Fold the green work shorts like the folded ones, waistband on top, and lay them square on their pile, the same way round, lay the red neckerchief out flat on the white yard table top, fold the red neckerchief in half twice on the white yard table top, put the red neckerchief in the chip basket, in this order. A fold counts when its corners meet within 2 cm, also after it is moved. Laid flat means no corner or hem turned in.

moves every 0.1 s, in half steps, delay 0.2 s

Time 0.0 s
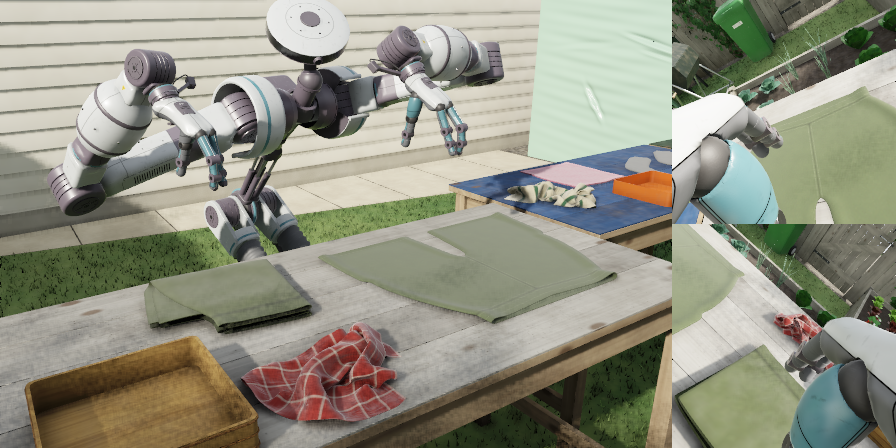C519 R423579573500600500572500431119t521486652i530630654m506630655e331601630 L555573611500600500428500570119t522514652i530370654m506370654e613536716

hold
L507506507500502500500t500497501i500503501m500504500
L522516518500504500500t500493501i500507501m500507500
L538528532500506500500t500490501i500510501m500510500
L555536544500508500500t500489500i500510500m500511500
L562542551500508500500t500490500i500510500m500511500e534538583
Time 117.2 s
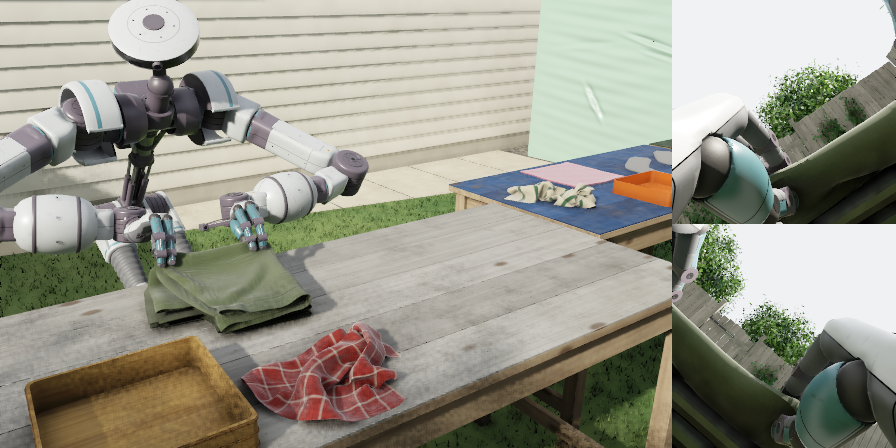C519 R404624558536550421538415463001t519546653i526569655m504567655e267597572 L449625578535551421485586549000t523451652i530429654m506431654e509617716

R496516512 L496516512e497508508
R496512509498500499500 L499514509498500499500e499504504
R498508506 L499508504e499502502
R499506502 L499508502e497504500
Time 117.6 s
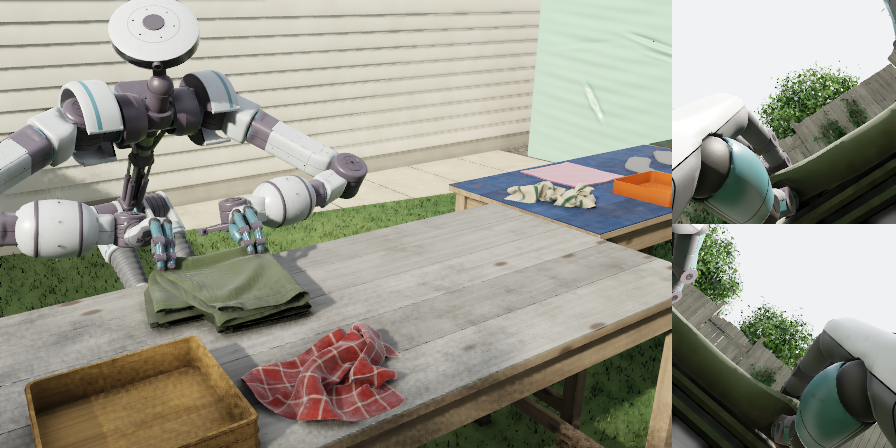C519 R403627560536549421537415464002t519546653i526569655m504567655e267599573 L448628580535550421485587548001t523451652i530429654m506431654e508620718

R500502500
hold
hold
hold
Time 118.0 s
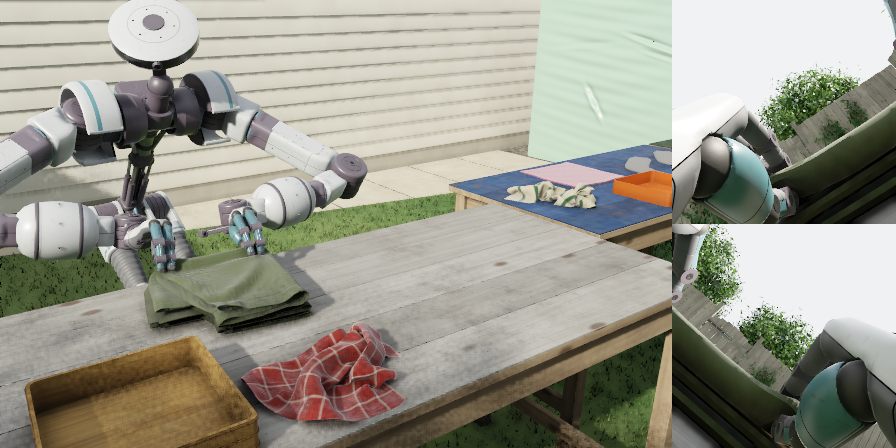C519 R403628561537549421537414464002t519546653i526569655m504567655e267600573 L447629580535549421486587548001t523451652i530429654m506431654e508620718

hold
hold
R500502500
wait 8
R501498498t505523491i503482493m502492495 L501498498t502481492i499513495m500506497
R502496497t504502498i503502499m502508499 L501496498t500501499i500497500m500492500
R502494497t502480501i503519500m501521500 L501494496t499523502i500480501m500483500
R504492498t501474501i500525500m501526500 L501494496t499530502i500479501m500478500
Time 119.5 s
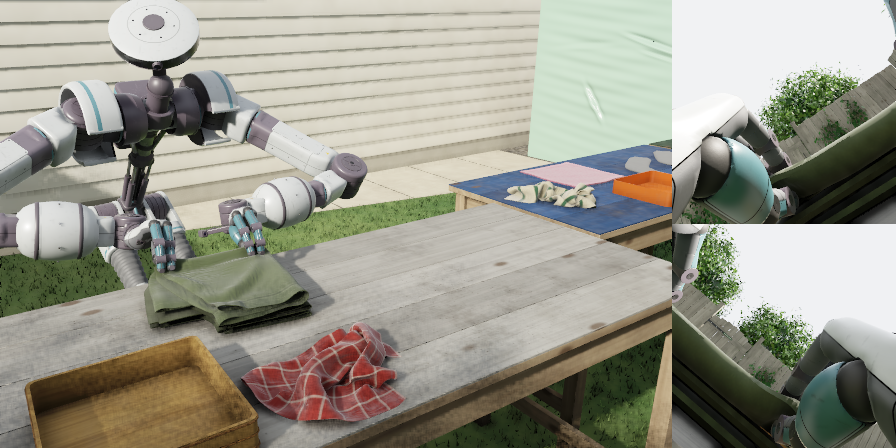C519 R403628561536549421537414464002t519546653i527569655m504567655e267600573 L447629580535549421486587548001t523451652i530429654m506430654e508620718

R504492498t501471500i500526499m500521499 L501492496t499531501i500476500m500479500
R504496498t501478500i500513499m500511499 L502498497t499529500i500489500m500488500
R503498495t501481500 L503502495t499527500i500496500
R503500495t501483501i500499501 L503502495t499525500
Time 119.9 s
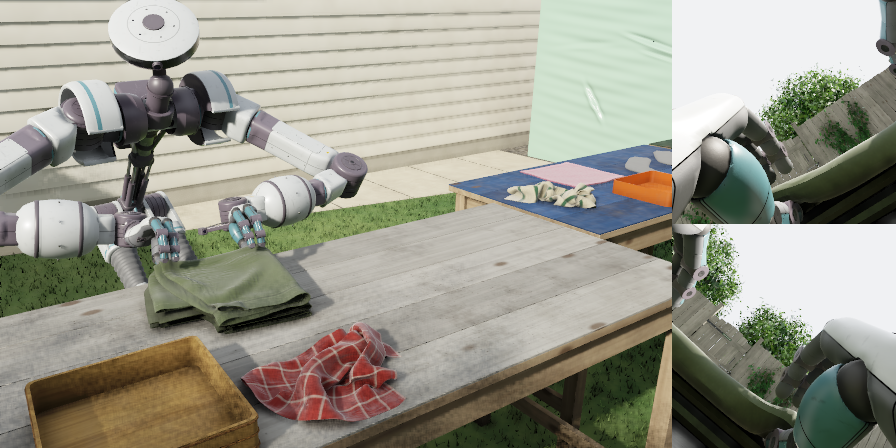C519 R403626560537549421537414464042t521530652i530592655m506593655e267599573 L448626580535549420486587547037t522466652i530408655m506409654e509620718

R503500495t501484501 L502504494t499524500
R503500495i500499500 L502504494t498523500
R503500495t501486501 L502504494t498522501
R505500493 L503504495
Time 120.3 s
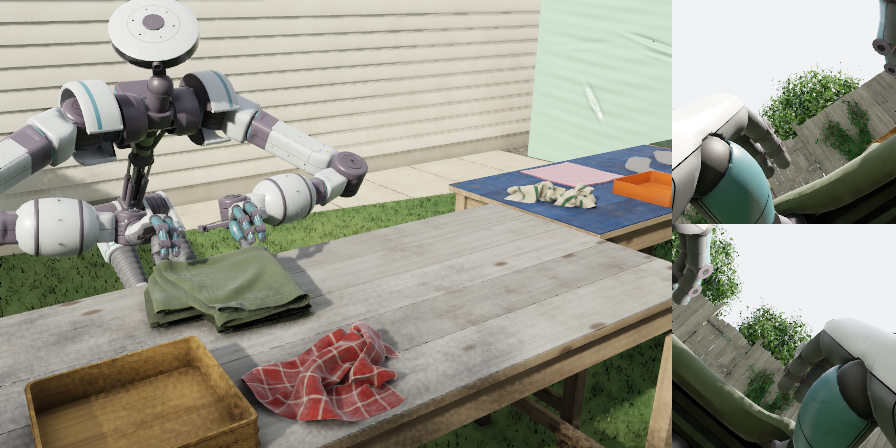C519 R404625560536549421537414464055t521521652i530597655m505596654e267599573 L448624579535549420486587547053t522477651i530403655m506404654e509619717

R506498495 L503506495
R506498495 L503506495t499517500
R505500493t500492500 L502504494t498516500e501496496
R505500493 L502504494t498515500e501494496
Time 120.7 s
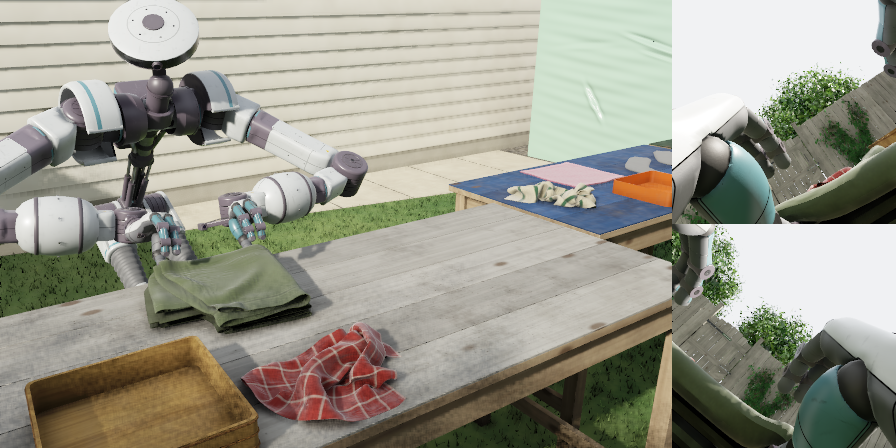C519 R404624559536549421537414464060t522516653i530596654m505596654e267598572 L448623578535549420486587548059t522483653i530404655m506403654e509618716

R505498493t501496501 L502504494t498513499e501496496
R505498493t501498501 L503504495t498511499e500500497
Rt501501501 L503504495t498509499e500500497
R502502497t501502500 Lt498507500
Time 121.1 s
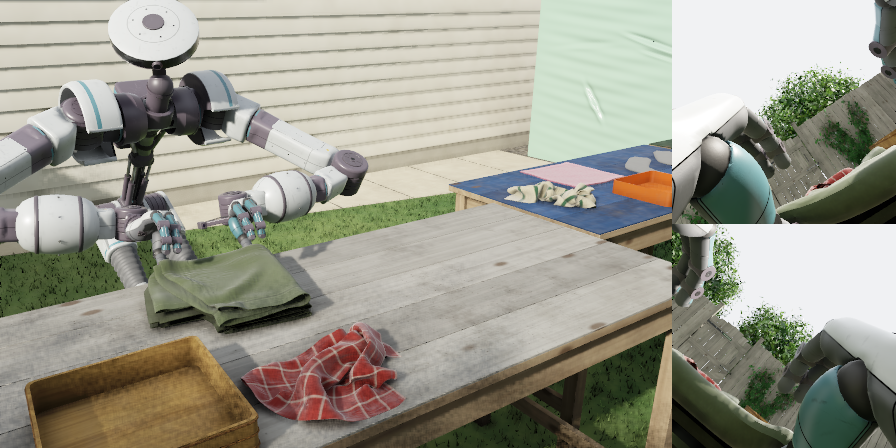C519 R405622559536549421537414464064t521512653i530596654m505596654e268598572 L448622578535550421486587548062t521486653i530404655m506403654e509617716

Rt501503500 Lt498505500
Rt500504500 Lt498503500
Rt500504500 Lt499502500
Rt500504499 Lt499501500
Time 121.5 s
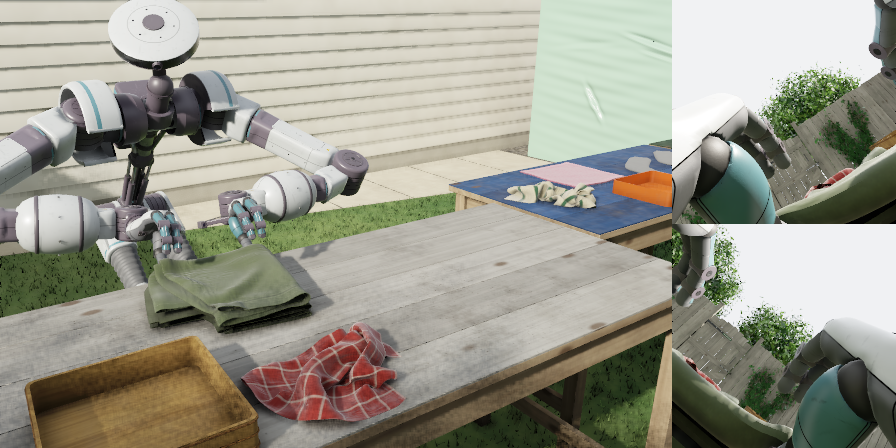C519 R405622558536549421537414464062t522514654i530596654m505596654e268598572 L448622577535550421485587548063t521487653i530404655m506403654e509617715

Rt500503499 Lt499501501
Lt499500501
Lt499500501
Lt499500500
Lt499500500
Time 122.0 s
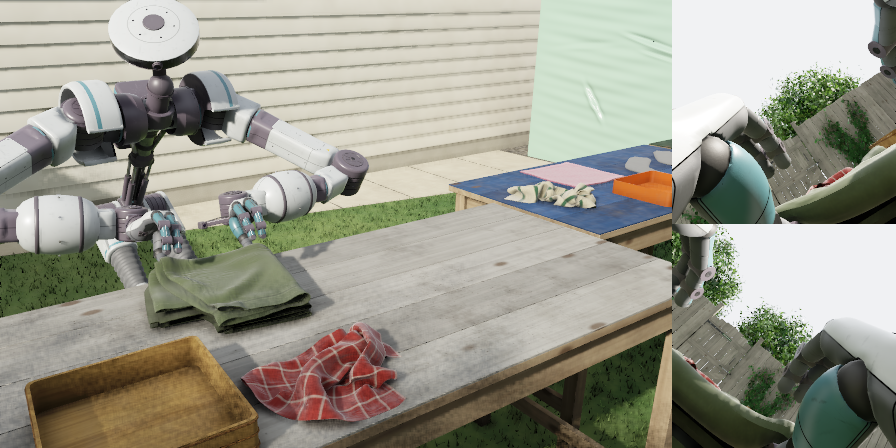C519 R405622558536549421537414464057t522519653i530596654m505596654e268598572 L448622577535550421486587548059t521483654i530404655m506403654e509617715

Lt500500499
R499500502 L499498502
R498500506 L497494505t501500500
R494500513 L495494511
R493500517e500498500 L492496519t501498500
R492500519e500498500 L491498520
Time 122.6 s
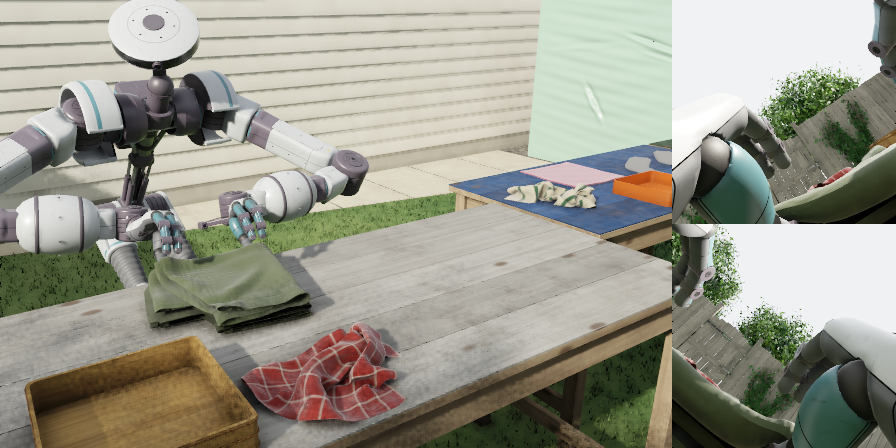C519 R405622558536549421537414464057t522519653i530596654m505596654e268598572 L448622578535550421486587548058t520482653i530404655m506403654e509617715

R492500519 L491498520
R492502519 L492500519
R493500517 L493500517
R496500512 L495500514
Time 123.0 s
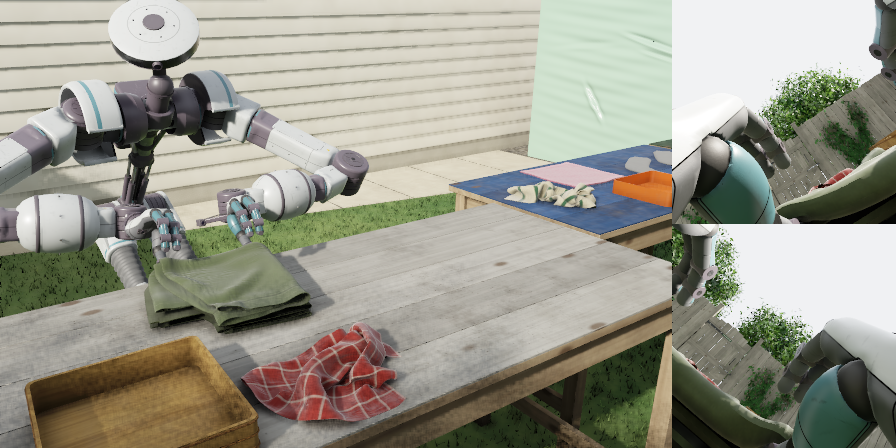C519 R403622562537549421537414464057t522519653i530596654m505596654e267598572 L446621581535550421486587548057t521481653i530404655m506403654e510618717

R497500508 L496500509e502498501
Le501496498
hold
L500500500
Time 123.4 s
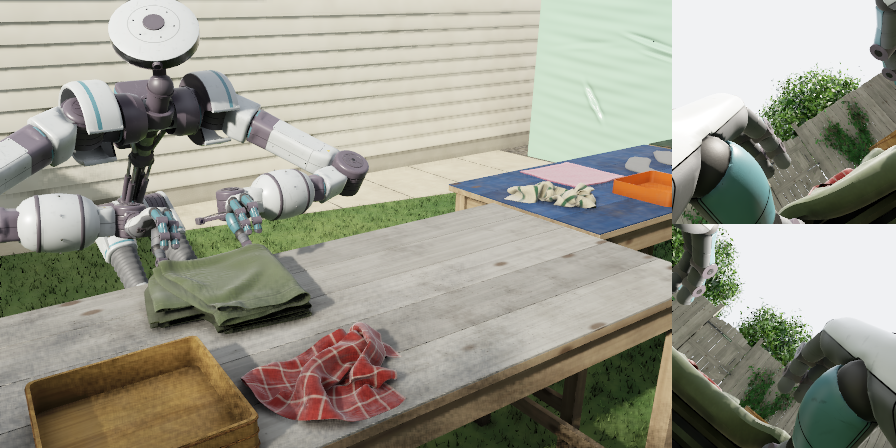C519 R402622565537549421537414464057t522519653i530596654m505596654e267599573 L445621584535550421486587548056t521480653i530404655m506403654e510618719

hold
hold
R500494500e494512508 L498492499e481538516
R505464496497500498500e483528527 L503454492495500497500e448588539
R507432493493500495500e475536541 L506416487492500494500e413616551
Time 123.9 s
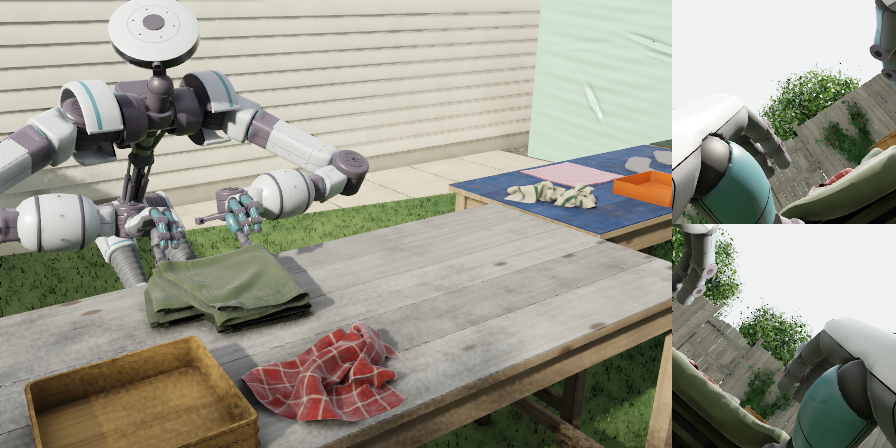C519 R402622565536549421537414464057t522519653i530596654m505596654e267599573 L445621584535550421486587548056t521481653i530404655m506403654e510618719

R507416493495500494500e476536551 L509402491490500493500e386616547
R502426497e478542558 L503428500495500497500e365614542
R500448500498500499500e480546562 L497466505500500500500e356602540
R495470504499500502500e481556575 L490502510504500505500e337596546
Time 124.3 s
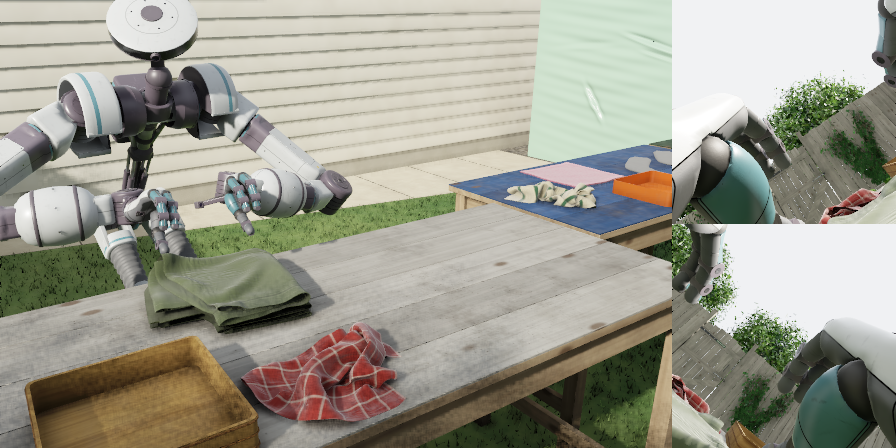C519 R404609563538546420535413466057t522519653i530596654m505596654e263605579 L446605582536546419488589545056t521481653i530404655m506403654e495636726

R491494509502500504500e480570594 L490508510504500505500e331580542
R493506510505500503500e485590614 Le330566532
R495508504e495580597 L498498503500498500500e375546514
Re501548554 Le430526505
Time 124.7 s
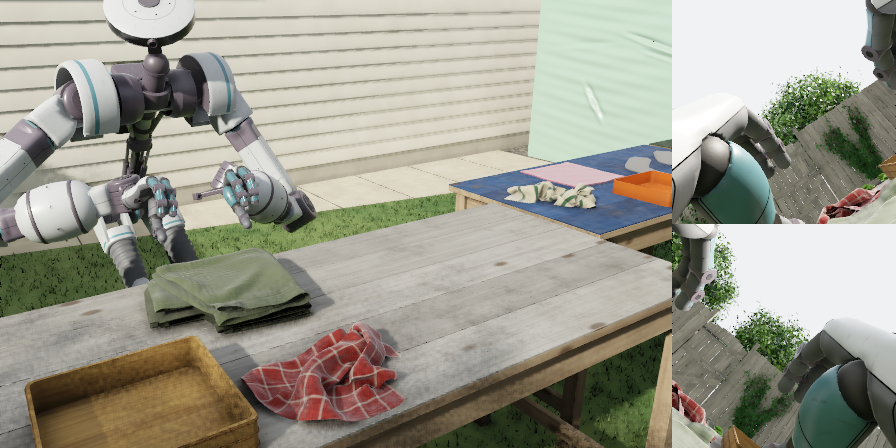C519 R403604565537549421537414464057t522519653i530596654m505596654e260615594 L445603584535549420486587548056t521481653i530404655m506403654e466654734

hold
hold
hold
R499498502 B501500500
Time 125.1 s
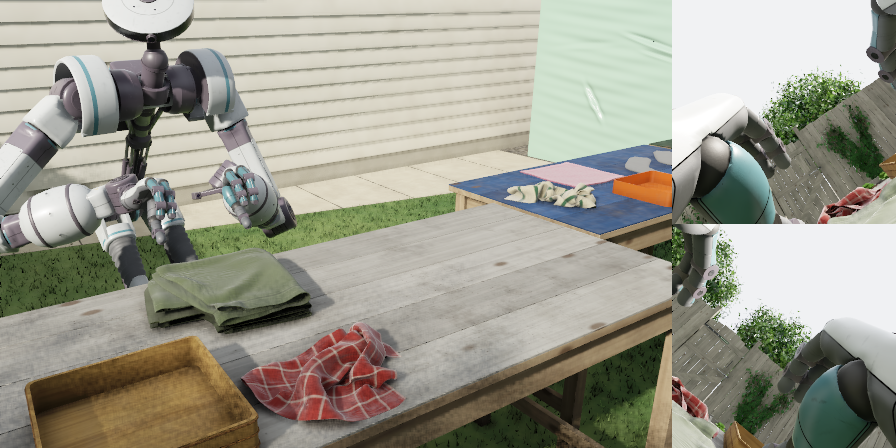C519 R402605565537549421537415464057t522519653i530596654m505596654e259626607 L445604584535550421486587548056t521481653i530404655m506403654e449660736

L500500500 B509498499
B524495498
B540491496
B551489495
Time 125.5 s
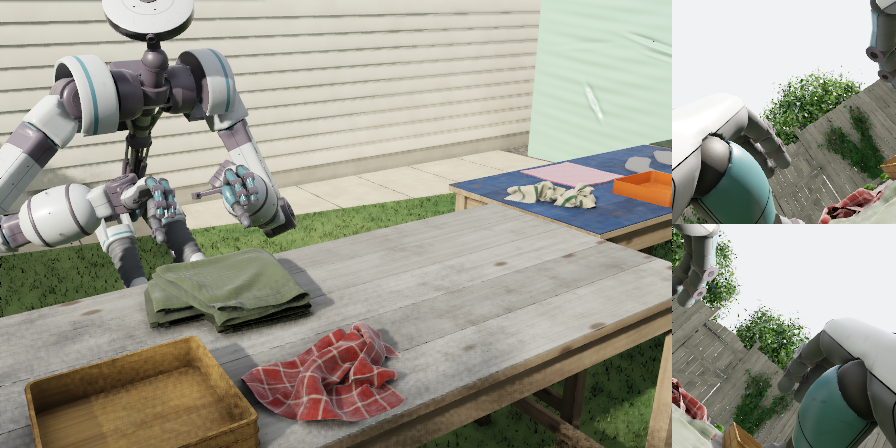C519 R402604564537549421537414464057t522519653i530596654m505596654e259626606 L445603583535549420486587547056t521481653i530404655m506403654e450660735

B553488495
B546490496
B531493497
B514497498
